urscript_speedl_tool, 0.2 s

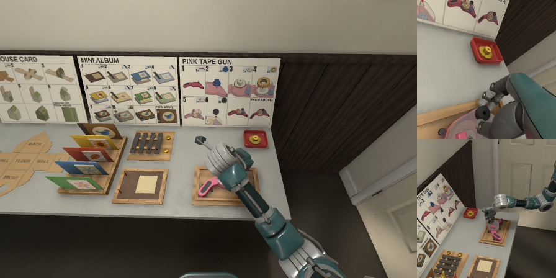R 94 631 354, -1 100 -1, 71 1 70, 19, tips 14 29 124, 24 63 126, 6 63 126, -10 43 56, -22 42 51. Base. Head 0 52. Camera 685, 0 79 62, 100 0 0

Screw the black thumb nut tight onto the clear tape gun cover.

speedl(in_tool([0.000, 0.000, 0.000, 0.00, 0.00, -0.02]), a=5)
rq_move(195)
set_thumb([-0.001, -0.011, 0.001])
set_index([0.001, 0.014, 0.002])
set_middle([-0.001, 0.014, 0.002])
set_ring([0.000, 0.000, 0.000])
set_little([0.000, 0.000, 0.000])
set_base([0.000, 0.000, 0.00])
set_head([0.00, 0.00])
